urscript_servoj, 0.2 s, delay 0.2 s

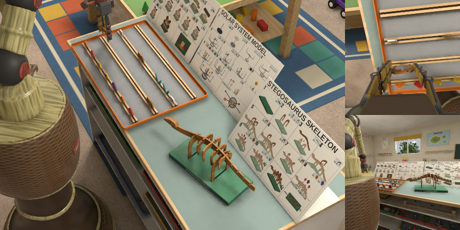R joints -79 44 10 89 0 36 44, 158 639 84, 0 1 -100, 57 -82 -1, 66. Torso joints 246. Camera 743 -1068 1466, -11 67 -74, 99 16 -1
servoj([-1.3727, 0.7719, 0.1829, 1.5477, 0.0022, 0.6260, 0.7647])
rq_move(127)
set_torso([0.246])

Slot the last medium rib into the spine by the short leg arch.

servoj([-1.2627, 0.6448, 0.2226, 1.6886, -0.0001, 0.5840, 0.4564])
rq_move(146)
